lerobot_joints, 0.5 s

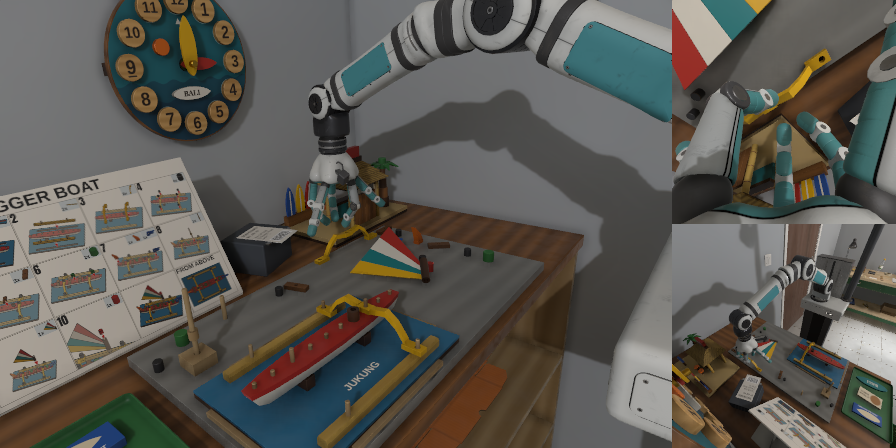R joints 8 55 58 0 67 -7, 755 -98 100, 0 0 -100, 100 -2 0, 30, tips 0 -23 146, 112 -36 129, 13 19 147, -13 19 147, -111 -36 131. Torso joints 661. Base. Camera 119 589 432, 64 -69 -35, -75 -66 -6
{"j1.pos": 8.1, "j2.pos": 55.2, "j3.pos": 58.1, "j4.pos": 0.2, "j5.pos": 66.5, "j6.pos": -6.9, "grip.pos": 19, "thumb_x.pos": 0.0, "thumb_y.pos": -22.9, "thumb_z.pos": 146.5, "index_x.pos": 112.4, "index_y.pos": -36.4, "index_z.pos": 129.4, "middle_x.pos": 13.3, "middle_y.pos": 18.7, "middle_z.pos": 146.6, "ring_x.pos": -13.3, "ring_y.pos": 18.6, "ring_z.pos": 146.5, "little_x.pos": -111.5, "little_y.pos": -36.2, "little_z.pos": 130.5, "t1.pos": 660.5, "forward.pos": 0.0, "left.pos": 0.0, "turn_left.pos": 0.0}

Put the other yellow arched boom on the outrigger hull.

{"j1.pos": 8.0, "j2.pos": 57.6, "j3.pos": 58.8, "j4.pos": 0.2, "j5.pos": 63.5, "j6.pos": -6.8, "grip.pos": 19, "thumb_x.pos": 0.0, "thumb_y.pos": -23.4, "thumb_z.pos": 146.5, "index_x.pos": 111.8, "index_y.pos": -36.1, "index_z.pos": 130.1, "middle_x.pos": 13.9, "middle_y.pos": 18.4, "middle_z.pos": 146.6, "ring_x.pos": -13.6, "ring_y.pos": 19.2, "ring_z.pos": 146.4, "little_x.pos": -114.0, "little_y.pos": -36.8, "little_z.pos": 128.5, "t1.pos": 660.5, "forward.pos": 0.0, "left.pos": 0.0, "turn_left.pos": 0.0}
